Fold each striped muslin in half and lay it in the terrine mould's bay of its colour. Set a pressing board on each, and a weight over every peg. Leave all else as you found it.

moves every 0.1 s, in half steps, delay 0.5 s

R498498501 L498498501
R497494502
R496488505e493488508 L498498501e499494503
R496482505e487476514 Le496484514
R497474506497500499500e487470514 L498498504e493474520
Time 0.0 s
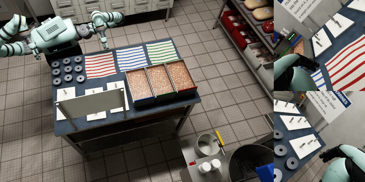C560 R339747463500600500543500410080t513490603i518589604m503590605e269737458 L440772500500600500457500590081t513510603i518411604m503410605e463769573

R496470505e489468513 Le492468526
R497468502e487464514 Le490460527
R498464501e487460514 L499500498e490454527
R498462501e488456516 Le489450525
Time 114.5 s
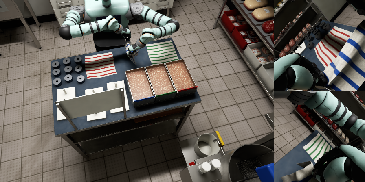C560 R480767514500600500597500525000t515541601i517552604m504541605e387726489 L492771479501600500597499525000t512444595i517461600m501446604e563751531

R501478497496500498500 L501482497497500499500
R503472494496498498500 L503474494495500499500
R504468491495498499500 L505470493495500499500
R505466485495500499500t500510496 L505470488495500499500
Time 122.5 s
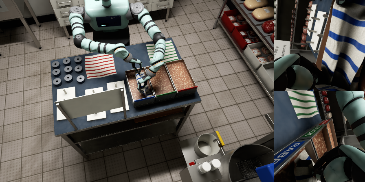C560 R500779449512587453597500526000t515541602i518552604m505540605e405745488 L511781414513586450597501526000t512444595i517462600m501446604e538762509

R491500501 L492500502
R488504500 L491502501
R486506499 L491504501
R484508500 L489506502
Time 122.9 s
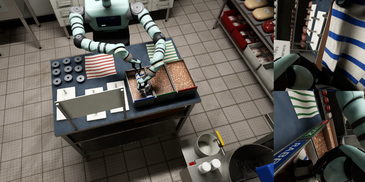C560 R500779449512587453597500526000t515541602i518552604m505540605e405745487 L511781413513586450597501526000t512444595i517462600m501446604e538761509

R484508500 L488506500
R483506498 L488504500499502498500
R483506498 L490504499
R484508500 L490504499
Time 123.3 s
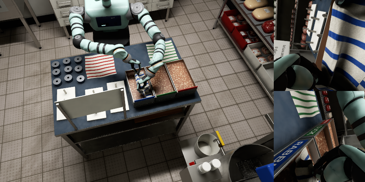C560 R498780448512587453597500525000t515541602i518552604m505540605e403746487 L510783413513586450597501526000t512444595i517462600m501446604e537762508

R484508500 L489504502
R483506498 L489506502
R484506500502500499500 L488506500
R484508500 L488504500
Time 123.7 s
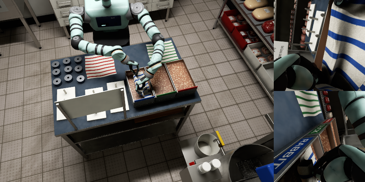C560 R495782448512587453597500526000t515541602i518552604m505540605e400747486 L508784412513585450597500525000t512444595i517462600m501446604e536763508

R485508497 L488504500
R486506499 L489504502
R487504501 L489502502
R487504501 L489502502
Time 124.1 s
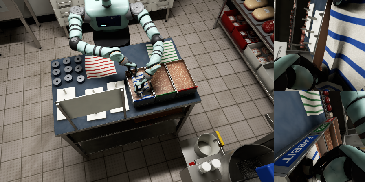C560 R492785447512588453597500526000t515541602i518552604m505540605e396749486 L506787412513585450597500525000t512444595i517461600m501446604e535764507

R489502502
R494500501 L497500502502500499500
R497498502
hold
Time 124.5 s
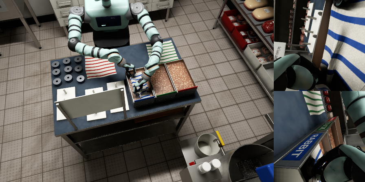C560 R489787446512588454597500526000t515541602i518552604m505540605e394751485 L504788411513585450597500525000t512444595i517461600m501446604e534764507

hold
hold
hold
Rt499509496i499492498 Lt506485488i499511494m502511496
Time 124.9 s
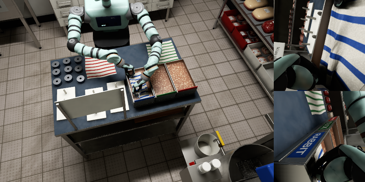C560 R488788446512588454597500526000t515541602i518552604m505540605e393752485 L503789411513586450597500525000t512444595i517461600m501446604e533765506

Rt499504498i500493499m499499498 L497496502t504496497i499505499m502510498
Rt498493501i500496500m499506500 Lt502516507i500494504m502505500
R499496503t497488503i500498501m499510501 L497494502t501527509i500489505m502503501
Rt497487503i500499501m500510501 L496494500t501530509i501488504m502501500
Rt498490502i500502501m500508501 Lt502536509i500484504m502498500
R499496503i500502500m500504500 L497496502t503536508i500487503m502500499
Rt500495500i500504500m500503500 L497498502t503520503i500486502m501496500
R497496502i500502500 L494498501t500502500i500490501m500497500
R497494502499500498500t500493500i500503500m500503500 Li500489501m499496500
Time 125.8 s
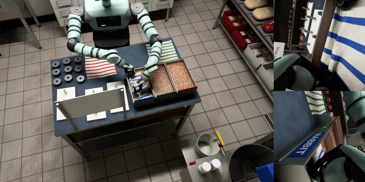C560 R488788446512588454597500526003t514533604i518550605m503547605e393751485 L502789411513586450597500525000t511450596i517460602m502449606e532764506

Rt500492500 L496498500i500491500m499497500
Rt500492500i500502500m500502500 L497496502
R496496500t500491501 Lm500499500
Ri500501500 Li501499501
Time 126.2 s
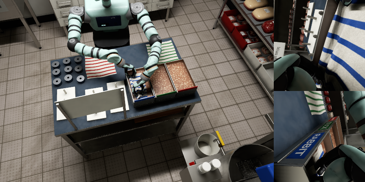C560 R489788446512588454597500526012t512527604i518552606m503553605e393751485 L502788410513586450597500525024t513483605i517448605m504447605e532764506

Rt500490501i500501500
R491494501 L495494503i501501501
R491490501t500490501i500501500m500501500 L496490505i501501500m500499500
R494488501t501491501 L496484505i500502500
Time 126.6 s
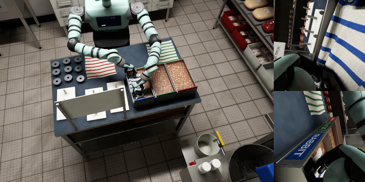C560 R489787446513587453597499526017t513526603i518555606m503556605e393751485 L502788410513586450597500525028t513480605i517437605m503442605e531763506

R495482503 L497478506t500501500i500503500
R493478504 L496476509
R494476506t501493501i500501500m500501500 L497474511m500499500
R492472509 L499472514
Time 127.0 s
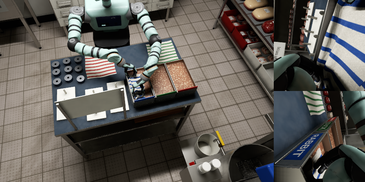C560 R489787446513587453597500526021t512523604i518556606m503556605e393751485 L502788410513586450597500525028t513480605i518437606m503442605e531763505

R487470514t500495500i500503500m500503500 L502470520t500502500i499499500m500498500
R483468519t499503500m500502500 L506466531
R479464524i500503500m500503500e478474501 L509464539t500502500i500498500m500498500e533490518
R476462526 L511464542
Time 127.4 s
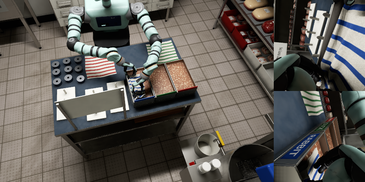C560 R488783446513587453597499526026t513518604i518557606m503557605e393749485 L501784411513586450597500525028t513481605i518440606m503441605e532762506

R474462527t500500499i500503500m500503500 L512464544t500502500i500498500m500498500
R476464526 L510464541
R478468522i500502500m500502500 L508466534t500502500
R482476517t500499500 L506476527
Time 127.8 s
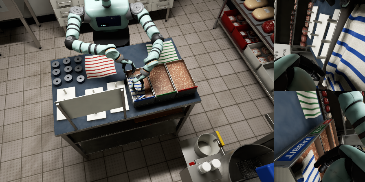C560 R486777449513587453597499525033t513514605i518560606m503560605e388743485 L503777416513586450597500525030t513482605i517439606m503439605e539760509

R488484511 L503484517
L501492509
hold
hold
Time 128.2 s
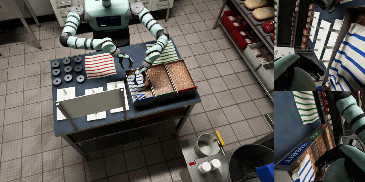C560 R481770454513587453597499525034t513516604i518562606m503562605e383739486 L505771424513586450597500525034t513484605i518437606m503437606e545758513

hold
hold
hold
R499496503
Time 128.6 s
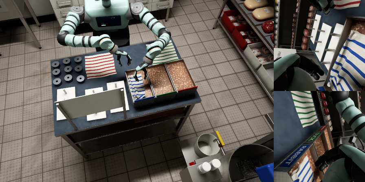C560 R479767456513587453597499525036t513515604i518563606m503563605e381737486 L506768427513586450597500525035t512485605i518437606m503437606e548757515

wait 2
L497498499t500499500
L497502495501500502500t500498500i500502500m500501500
L498510485m500502500
L499516478502500503500t500497500i500504500m500503500
R498498501 L498518473505500504500t500495499i500505499m500502499
L498520469505500504500t501486497i500511498m500504499
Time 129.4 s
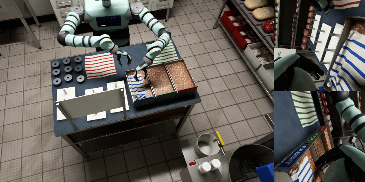C560 R479767456513587453597499525036t513515604i518563606m503563605e381737486 L506768427513586450597500525035t512485605i518437606m503437606e548757515

L497522467505500504500t500497500i500502500m500504500
L497524467505498504500t501491498i500507498m500504499
L497522471504498502500t500503501i500499500m500501500
L498522476502500503500t500501500i500501500
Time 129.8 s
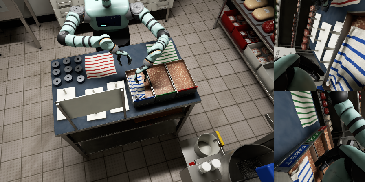C560 R479767456513587453597499525036t513515604i518563606m503563605e381737486 L506771423511587452597502525030t513482605i518440606m503439605e543758512

L498522480502500503500t501491497i500506498m500504499
L498522489t500501501i500499501m500501501
L500518496t500496500i500502500m500501500
L500518500t501484494i499510496m500505498
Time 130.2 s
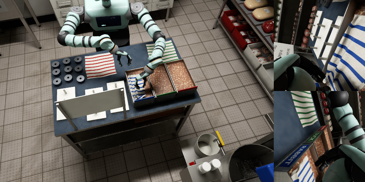C560 R479767456513587453597499525036t513515604i518563606m503563605e381737486 L506777415508590456597504525015t513473603i518448604m503443604e535758507

L499516503t499503501i500498501m500502501
L498514504500500500500t499508502m500500501
L498510504i501493502
L498504504
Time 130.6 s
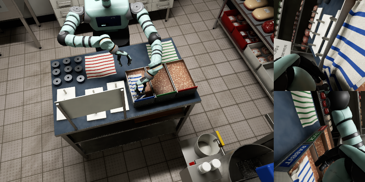C560 R479767456513587453597499525036t513515604i518563606m503563605e381737486 L506783411506590458597505525012t513472603i518449605m503445605e529758504

hold
hold
L499496505
hold
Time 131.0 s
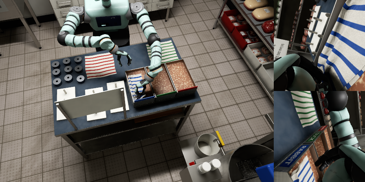C560 R479767456513587453597499525036t513515604i518563606m503563605e381737486 L506787410506590458597505525012t513472604i517448605m503447605e528759504

hold
hold
L499496505
L500496507
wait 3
L499498505
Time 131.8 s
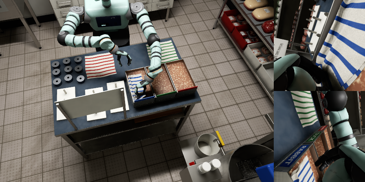C560 R479767456513587453597499525036t513515604i518563606m503563605e381737486 L506788410506590458597505525016t513475604i518447605m503446605e528759504

L499500505
L499502505
L498502504
L498504504
hold
Li500498501
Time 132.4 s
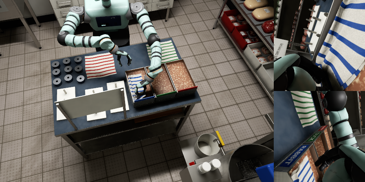C560 R479767456513587453597499525036t513515604i518563606m503563605e381737486 L506788410506590458597505525016t513475604i518447605m503446605e529760504

hold
hold
L500502504
hold
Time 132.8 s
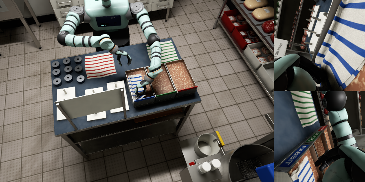C560 R479767456513587453597499525036t513515604i518563606m503563605e381737486 L506788410506590457597506525015t512475604i518448605m503446605e528760504

Li501497500
hold
Li501497501
hold
Lt501501501
hold
Li501497501
L503502505
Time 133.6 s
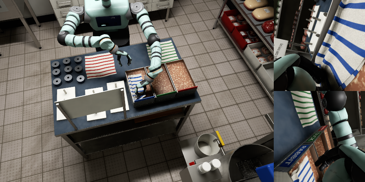C560 R479767456513587453597499525036t513515604i518563606m503563605e381737486 L506788410506590457597506525016t512475604i518447605m503446605e529760504

L506502506t500500499
L507502505
L507502505
L507502505
L510502506i500502499
L510504506i500503499
L510504506i500504499
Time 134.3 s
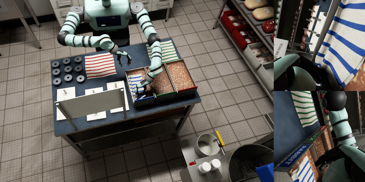C560 R479767456513587453597499525036t513515604i518563606m503563605e381737486 L507788410506590457597506525016t513475605i518445606m503446605e529760504

L510502506i500504499m500501500
L510502506t501492498i500509498m500503499
L508504507t502484495i499513496m500506498
L508504507t502481493i499513495m501506497
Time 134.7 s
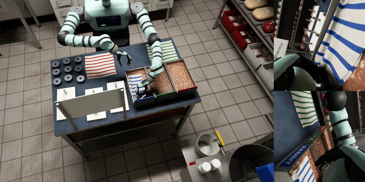C560 R479767456513587453597499525036t513515604i518563606m503563605e381737486 L509788411505590457597506525018t513475604i518443606m503446605e530760505

L507502505t501489496i500508497m501504498
L506500506t499513504i501491503m500495502
Li501490504
Li501489503
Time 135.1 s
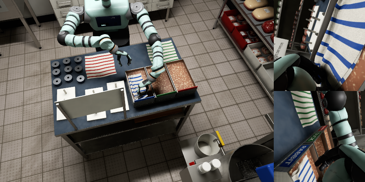C560 R479767456513587453597499525036t513515604i518563606m503563605e381737486 L510789411506590457597506525010t513471603i518448605m503448605e531760505

Li501489503
hold
Li501491502
hold
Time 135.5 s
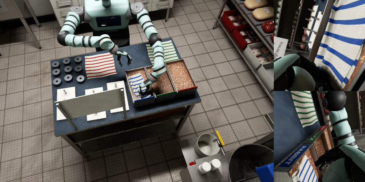C560 R479767456513587453597499525036t513515604i518563606m503563605e381737486 L512789411506590457597506525000t513464601i517453603m504452603e531760505

R497498502 L497502502t500502501i501491502
R496498505t500499500i500501500m500501500 L496498505m500499500
R494496506 L496490505
R489496509 L497480506
R484498516501500502500i500501500m500501500 L491468512502500499500i500500499m500498500
R478498522504500502500 L483460519t500499499i499506498m500499500
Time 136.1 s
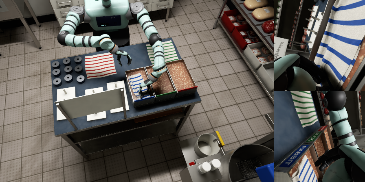C560 R479767456513587453597499526036t513515604i518563606m503563605e381737486 L512788411506590457597506525016t513475604i518446605m503447605e531760505

R471500530508500502500t500498500i500502500m500502500 L471458526503500498500t500503499i499503498m500497500
R463504535513500502500t500499500i500501500m500501500 L458460531508500498500t500501499i500503499m500499500
R457508538515500505500t500497500i500502500m500502500 L448464534512500497500t500505500i500497500m500495500
R455510542517500506500t500499500i500501500m500501500 L441468538512500497500t500502500i500498500m500498500
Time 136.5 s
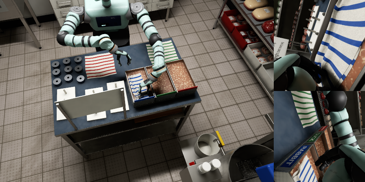C560 R477767457513588453597499525037t512514604i518564606m503564605e379737487 L512786412506591458597505525021t513476605i519439607m503446605e532759505

R453510543516500504500t500497500i500502500m500502500 L435476544512500500500t500505500i500495500m500495500
R451512542516500504500t500499500i500501500m500501500 L430486547513502502500t500502500i500499500m500499500
R451514542516500504500t500498500i500502500m500502500 L427498549514502501500t500505500i500495500m500495500
R451516542514500504500t500499500i500501500m500501500 L423506551514500504500t500502500i500499500m500499500
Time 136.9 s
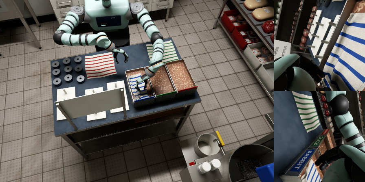C560 R472768463511590458597500525040t512513604i518566606m503566605e373736487 L506779416507592461597503526022t513478604i518443605m503444605e534758506

R450516541514500504500t500498500i500502500m500502500 L422508552515500505500t500505500i500495500m500495500
R451516542515500505500t500499500i500501500m500501500 L422508552515500505500t500501500i500499500m500499500
R451516542515500505500t501498500i500502500m500502500 L422508552514500504500t500505500i500495500m500495500
R451516542514498504500t501499500i500501500m500501500 L422510552514502504500t500501500i500499500m500499500
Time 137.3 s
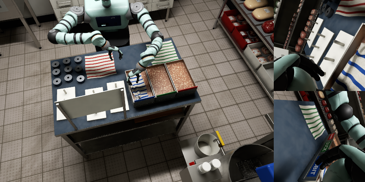C560 R460771474508595471597500525044t512511604i518567606m503568605e362736490 L490774427508595471597500525030t512482604i518440605m503439605e534757506

R452516541514498504500t500498500i500502500m500502500 L423508551514502504500t500505500i500495500m500495500
R451516540514500504500t500499500m500501500 L423508551514500504500t500501500i500499500m500499500
R451516540515500505500t500498500i500502500m500502500 L423510551513500506500t500505500i500495500m500495500
R452518541515500505500t500499500m500501500e465498527 L425510550512500505500t500501500i500499500m500499500
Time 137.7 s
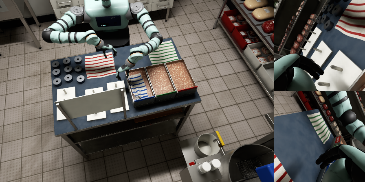C560 R449776483505598481597500525047t512510604i518569606m503569605e351738494 L472776438506598481597499526037t512485604i518436605m503436605e532758505

R457522538511500503500t500498500m500501500e465502527 L432516546511500503500t501505500i500496500m500496500e469502490
R463524533508500502500 L440524539509500504500t501501500i499500500m501500500
R472532528508500502500 L452534532506500503500t500503500i500497500m500498500
R478540522 L464544525i500498500
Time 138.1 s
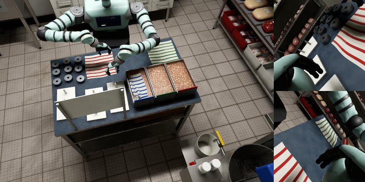C560 R439779491503599489597500525050t513508604i518571606m503571605e344739499 L457779448504599490597499525044t512489604i518432605m503432605e528759504

R483542519 L473548518
R487540514 L478548515501500502500m500499500
R491538512 L485544513
R494534510 L490536510
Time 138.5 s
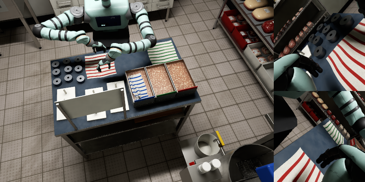C560 R428785500501600498597500525053t513506604i518572606m503572605e334740506 L440784459501600499597499525050t513492604i518429605m504429605e520761502

R497526506 L496528505
R500520504 L499522503
R504512502 L502514503
R503506501 L502506503
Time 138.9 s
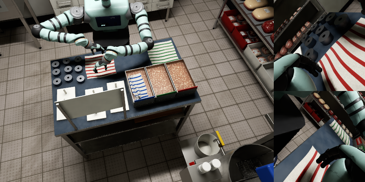C560 R425794503500600500597500525053t513506604i518572606m503572605e331744508 L434794462501600500597499526053t513493604i518427605m503428605e518767502

R501502502
L501498502
hold
hold
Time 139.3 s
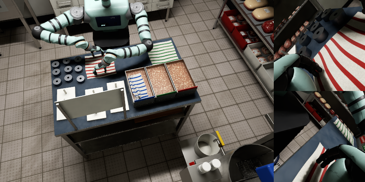C560 R423801505500600500597500525053t513506604i518572606m503572605e331748509 L432802464500600500597500525053t512494604i518427605m503428605e517772503

hold
hold
hold
R505498501 L504496500
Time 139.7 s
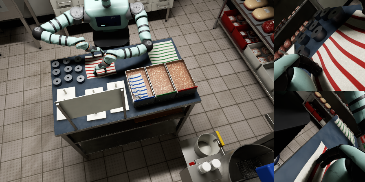C560 R423802504500600500597500525053t513506604i518572606m503572605e331748509 L432803464500600500597500525053t512494604i518427605m503428605e517772503

hold
L504498502
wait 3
R501498502 L501500502
R501500502 L501502502
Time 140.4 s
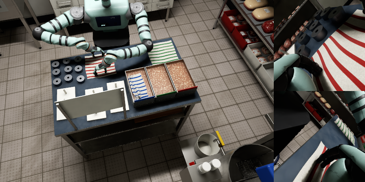C560 R424802504500600500597500525053t513506604i518572606m503572605e331748508 L433803463500600500597500526053t512494604i518427605m503428605e518772503

L501504502
R501500502
L504504502
R501500502
Lm500499501
hold
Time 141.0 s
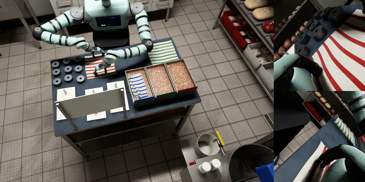C560 R424803504500600500597500525053t513506604i518572606m503572605e331748508 L433803463500600500597500526053t512494604i518427605m503428605e518773503

R501500502m500501500
Lt500501500
R501500502
Ri499501500m501501500
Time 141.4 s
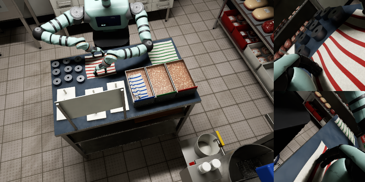C560 R424803504500600500597500525053t513506604i518572606m503572605e331749508 L433803463500600500597500526053t512494604i518427605m503428605e518773503

Lt501501501
Rt500503500i500498500m500498500 Lt500497501i500503500m500502501
Rt500505500i500496500m500495500 Lt500495500i500506500m500505500
R503502501 Lt500497500m500505500
Rt500505500i500496500m500495500 L501504502i500505500m500502500
Rt500505500i500496500m500495500 Lt500496500i500505500m500501500
R500500500t500505500i500496500m500495500 Li500505500
Rt500505500i500496500m500495500 Li500505500
Rt500505500i500495500m500495500
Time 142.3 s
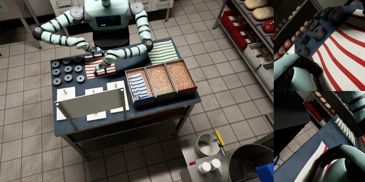C560 R424803504501600500597499525050t512508604i518571606m504571605e331749508 L433803463500600500597500526051t512493605i518431605m503428605e518773503

R501502502m500495500 Li500505500
Rt500505500i500495500m500495500 Lt500496500i500505500
Ri500494500m500495500 Li500501500
R501500502m500495500 Lt500496500m500499500
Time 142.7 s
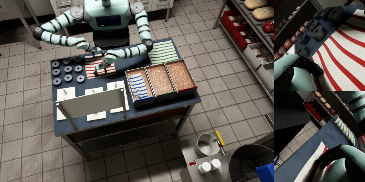C560 R424803504501600500597499525045t513510604i518569606m504567605e331749508 L433803463500600500597500526049t512492605i518434605m503428605e518773503

Rt500505500i500494500m500495500
R499502503t500505500i500493500m500495500 Lt500496500i500501500
Rt500505500i500493499m500495500 Lt500495500i500501500
R498502501t500505500i500497499m500494500
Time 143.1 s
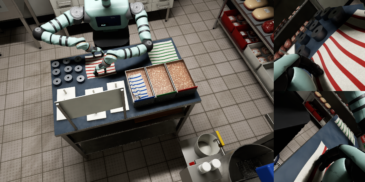C560 R424803504501600500597500525040t512511605i518567606m504561605e331749508 L433803463500600500597500526047t512491605i518434606m503428605e518773503

Rt500506500m500494500 Li500501500
Rm500494500
Rt501507499m500494499
Rt501508499m500499499 Lt501500500
